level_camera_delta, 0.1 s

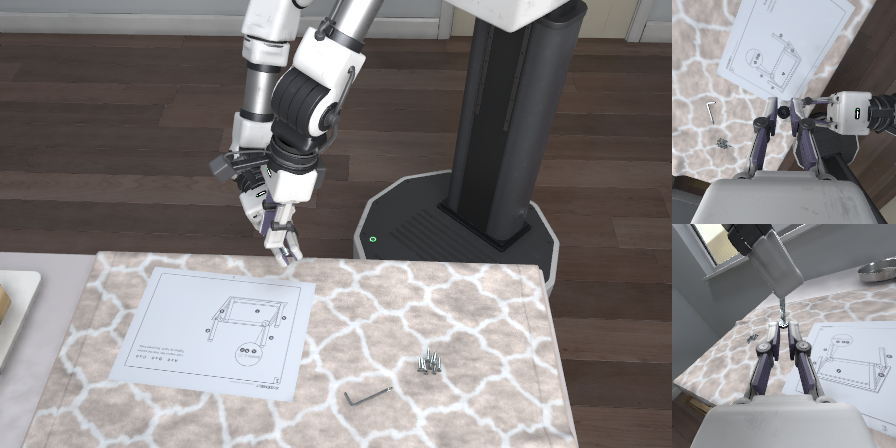R -85 742 624, 34 0 -94, -90 30 -33, 10. L -102 679 609, -27 96 -10, -34 1 94, 16. Camera 1598, -1 74 68, 100 2 0

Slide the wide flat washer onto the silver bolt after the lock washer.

R500500500500500500490 L502505500500500500494
